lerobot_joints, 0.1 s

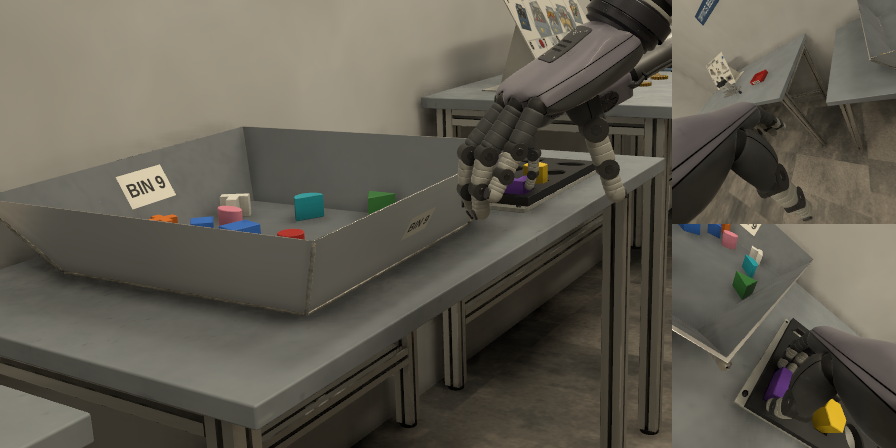R joints -30 25 96 -12 -42 65, 289 -471 763, 0 1 -100, 77 -64 -1, 45, tips 15 16 125, 23 76 126, 5 76 126, -12 43 56, -28 40 51. L joints 1 27 112 23 -75 10, 487 386 956, 0 0 -100, -100 0 0, 96, tips 15 12 123, 26 -105 124, 5 -106 125, -16 -106 122, -40 -102 103. Torso joints 541. Base. Camera 712 1146 1149, -7 -96 -26, -99 9 -6
{"right_j1.pos": -29.9, "right_j2.pos": 25.3, "right_j3.pos": 95.9, "right_j4.pos": -12.1, "right_j5.pos": -42.3, "right_j6.pos": 64.9, "right_grip.pos": 47, "right_thumb_x.pos": 14.7, "right_thumb_y.pos": 15.8, "right_thumb_z.pos": 124.6, "right_index_x.pos": 23.1, "right_index_y.pos": 75.6, "right_index_z.pos": 125.5, "right_middle_x.pos": 5.0, "right_middle_y.pos": 75.6, "right_middle_z.pos": 125.7, "right_ring_x.pos": -11.8, "right_ring_y.pos": 42.7, "right_ring_z.pos": 55.7, "right_little_x.pos": -27.8, "right_little_y.pos": 40.4, "right_little_z.pos": 51.2, "left_j1.pos": 1.4, "left_j2.pos": 27.1, "left_j3.pos": 112.1, "left_j4.pos": 22.6, "left_j5.pos": -74.5, "left_j6.pos": 10.2, "left_grip.pos": 100, "left_thumb_x.pos": 15.0, "left_thumb_y.pos": 12.0, "left_thumb_z.pos": 123.1, "left_index_x.pos": 25.9, "left_index_y.pos": -105.4, "left_index_z.pos": 124.4, "left_middle_x.pos": 5.0, "left_middle_y.pos": -106.2, "left_middle_z.pos": 125.3, "left_ring_x.pos": -16.1, "left_ring_y.pos": -106.3, "left_ring_z.pos": 121.7, "left_little_x.pos": -39.7, "left_little_y.pos": -102.0, "left_little_z.pos": 103.2, "t1.pos": 541.4, "forward.pos": 0.0, "left.pos": 0.0, "turn_left.pos": 0.0}

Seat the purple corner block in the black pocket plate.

{"right_j1.pos": -33.0, "right_j2.pos": 29.4, "right_j3.pos": 103.4, "right_j4.pos": -9.5, "right_j5.pos": -47.4, "right_j6.pos": 66.5, "right_grip.pos": 60, "right_thumb_x.pos": 14.7, "right_thumb_y.pos": 10.6, "right_thumb_z.pos": 124.6, "right_index_x.pos": 24.1, "right_index_y.pos": 83.6, "right_index_z.pos": 125.5, "right_middle_x.pos": 5.0, "right_middle_y.pos": 83.6, "right_middle_z.pos": 125.7, "right_ring_x.pos": -11.8, "right_ring_y.pos": 41.7, "right_ring_z.pos": 60.7, "right_little_x.pos": -27.8, "right_little_y.pos": 39.4, "right_little_z.pos": 55.2, "left_j1.pos": 1.4, "left_j2.pos": 26.9, "left_j3.pos": 112.1, "left_j4.pos": 22.5, "left_j5.pos": -74.6, "left_j6.pos": 10.2, "left_grip.pos": 100, "left_thumb_x.pos": 15.0, "left_thumb_y.pos": 12.0, "left_thumb_z.pos": 123.1, "left_index_x.pos": 25.9, "left_index_y.pos": -105.4, "left_index_z.pos": 124.4, "left_middle_x.pos": 5.0, "left_middle_y.pos": -106.2, "left_middle_z.pos": 125.3, "left_ring_x.pos": -16.1, "left_ring_y.pos": -106.3, "left_ring_z.pos": 121.7, "left_little_x.pos": -39.7, "left_little_y.pos": -102.0, "left_little_z.pos": 103.2, "t1.pos": 541.4, "forward.pos": 0.0, "left.pos": -0.1, "turn_left.pos": 0.0}
